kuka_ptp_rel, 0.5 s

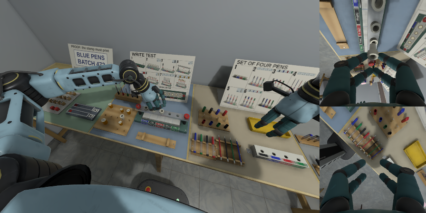R joints 142 67 -125 119 112 -93 87, 391 -278 258, 0 0 -100, 76 -65 0, 30, tips 19 -23 131, 19 23 131, -19 24 131, -19 -23 131. L joints 93 59 -93 117 -83 58 59, 463 104 170, 19 -48 -86, 98 7 18, 19, tips 19 18 131, 19 -18 131, -19 -6 127, -19 7 127. Torso joints 654. Base. Head 15 50. Camera 128 20 568, 62 17 -77, 26 -97 0

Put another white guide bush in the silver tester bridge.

R: PTP_REL {A1 0.18, A2 -0.04, A3 0.14, A4 -0.02, A5 0.19, A6 -0.22, A7 0.05}
R: GRIP(30.2)
L: PTP_REL {A1 -1.25, A2 -7.87, A3 -2.88, A4 -3.40, A5 -4.12, A6 -4.27, A7 2.44}
L: GRIP(4.8)
SET_torso({t1 -1.5})
